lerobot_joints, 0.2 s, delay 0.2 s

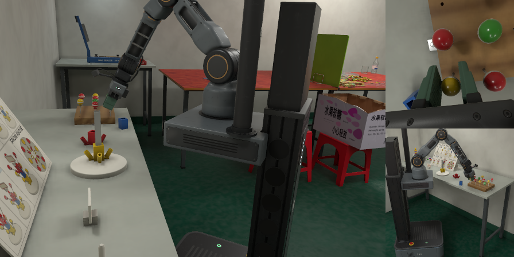R joints 8 37 110 54 25 83, 552 -6 76, 34 30 -89, 65 -76 -1, 28. Torso joints 515. Base. Camera -281 1031 394, 38 -88 -30, -91 -41 5
{"j1.pos": 8.2, "j2.pos": 37.4, "j3.pos": 109.5, "j4.pos": 54.4, "j5.pos": 24.7, "j6.pos": 83.1, "grip.pos": 30, "t1.pos": 515.5, "forward.pos": 0.0, "left.pos": 0.0, "turn_left.pos": 0.0}

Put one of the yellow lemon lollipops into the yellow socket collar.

{"j1.pos": 8.2, "j2.pos": 36.5, "j3.pos": 109.7, "j4.pos": 53.2, "j5.pos": 25.1, "j6.pos": 84.4, "grip.pos": 24, "t1.pos": 515.5, "forward.pos": 0.0, "left.pos": 0.0, "turn_left.pos": 0.0}
